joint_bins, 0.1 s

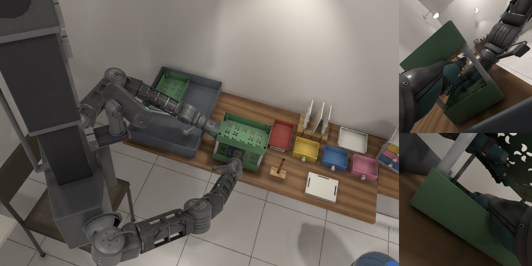R joints 79 -1 -117 43 44 7 54, 719 133 -21, 34 38 -86, 54 68 51, 32, tips 55 104 75, 26 146 94, 4 155 100, -18 145 97. L joints 78 55 -97 95 64 -8 18, 656 171 50, 38 -30 -87, -68 55 -49, 29, tips 55 -104 74, 26 -141 100, 4 -153 102, -18 -145 97. Torso joints 209. Base. Camera 61 -747 1500, 28 55 -79, 92 -38 6

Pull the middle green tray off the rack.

128 128 128 128 128 128 128 44 128 128 128 128 127 129 128 128 128 128 128 128 127 128 128 128 128 128 128 76 128 128 128 128 128 128 128 128 128 128 128 128 128 128 128 128
